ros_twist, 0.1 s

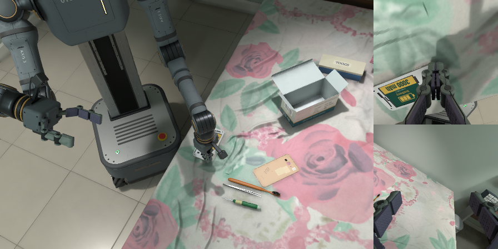R 634 -60 560, 63 76 -13, 71 -50 50, 106. L 505 241 26, 0 0 -100, 38 -92 0, 0. Camera 1153 73 1204, -57 10 -82, 32 94 -11

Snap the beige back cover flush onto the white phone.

right_twist: {linear: {x: 0.000, y: 0.000, z: 0.000}, angular: {x: 0.00, y: 0.00, z: 0.00}}
right_gripper: {position: 0.106}
left_twist: {linear: {x: 0.000, y: 0.000, z: 0.000}, angular: {x: 0.00, y: 0.00, z: 0.00}}
left_gripper: {position: 0.001}
